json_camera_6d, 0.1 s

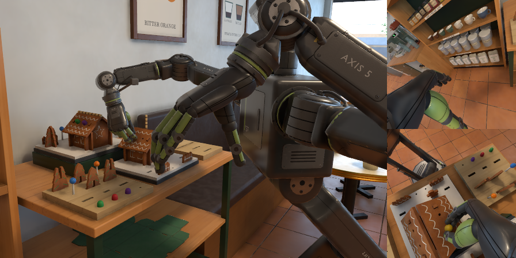R -230 22 1260, 32 62 72, 8 74 -67, 13, tips 15 31 125, 24 57 126, 6 61 125, -10 42 60, -22 40 54. L 10 45 488, -2 97 22, 99 -1 13, 96, tips 15 12 123, 21 -106 124, 4 -106 125, -13 -107 122, -28 -104 102. Base. Camera 1236, 2 -97 -22
{"right": {"position": [-0.230, 0.022, 1.260], "rotation": [0.945, -0.270, -0.185, 0.081, 0.739, -0.669], "gripper": 0.013, "thumb": [0.015, 0.031, 0.125], "index": [0.024, 0.057, 0.126], "middle": [0.006, 0.061, 0.125], "ring": [-0.010, 0.042, 0.060], "little": [-0.022, 0.040, 0.054]}, "left": {"position": [0.010, 0.045, 0.488], "rotation": [-0.133, -0.224, 0.965, 0.991, -0.008, 0.135], "gripper": 0.096, "thumb": [0.015, 0.012, 0.123], "index": [0.021, -0.106, 0.124], "middle": [0.004, -0.106, 0.125], "ring": [-0.013, -0.107, 0.122], "little": [-0.028, -0.104, 0.102]}, "base": [0.000, 0.000, 0.000]}

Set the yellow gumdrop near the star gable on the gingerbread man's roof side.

{"right": {"position": [-0.229, 0.023, 1.261], "rotation": [0.945, -0.270, -0.184, 0.081, 0.739, -0.669], "gripper": 0.033, "thumb": [0.015, 0.021, 0.124], "index": [0.024, 0.073, 0.125], "middle": [0.006, 0.071, 0.125], "ring": [-0.010, 0.041, 0.063], "little": [-0.021, 0.039, 0.056]}, "left": {"position": [0.010, 0.045, 0.488], "rotation": [-0.133, -0.223, 0.966, 0.991, -0.008, 0.135], "gripper": 0.096, "thumb": [0.015, 0.012, 0.123], "index": [0.021, -0.106, 0.124], "middle": [0.004, -0.106, 0.125], "ring": [-0.013, -0.107, 0.122], "little": [-0.028, -0.104, 0.102]}, "base": [0.000, 0.000, 0.000]}
